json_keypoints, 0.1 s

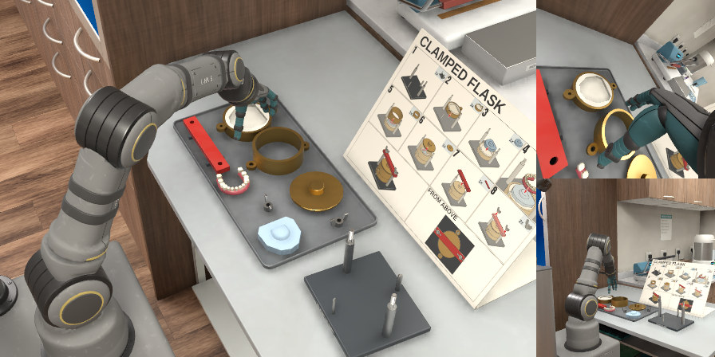R 493 264 100, -3 -2 -100, 90 44 -4, 81, tips 13 -10 103, 18 89 104, 3 90 105. Base. Camera 27 -698 1038, 32 62 -72, 89 -46 0
{"arm": {"points": [497.0, 266.1, 220.1, 447.7, 242.2, 102.1, 538.1, 286.3, 98.3], "thumb": [12.6, -10.4, 103.3], "index": [17.8, 89.0, 104.3], "middle": [3.4, 89.6, 105.3]}, "base": [0.0, 0.0, 0.000]}

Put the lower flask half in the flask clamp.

{"arm": {"points": [509.0, 326.0, 191.1, 461.0, 299.6, 73.1, 549.1, 348.0, 69.2], "thumb": [12.6, -10.3, 103.3]}}
